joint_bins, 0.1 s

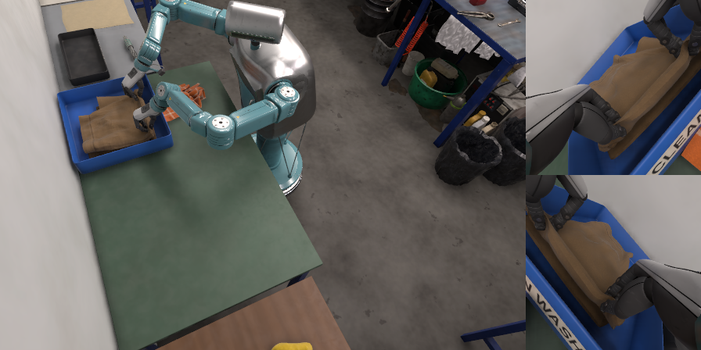R joints 116 43 -100 106 62 -62 60, 623 -158 872, 5 0 -100, 98 21 5, 2, tips 16 31 125, 22 48 125, 2 47 125. L joints 114 20 -96 95 58 -71 73, 625 24 872, 6 0 -100, -98 17 -6, 3, tips 16 -31 125, 21 -49 125, 4 -49 126. Torso joints 151. Base. Camera 663 1007 1977, -29 -45 -84, -90 43 8

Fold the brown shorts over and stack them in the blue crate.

128 128 128 128 128 128 128 0 127 124 131 129 133 131 128 130 130 128 128 128 127 128 128 127 0 127 133 131 129 124 130 128 124 130 128 128 128 128
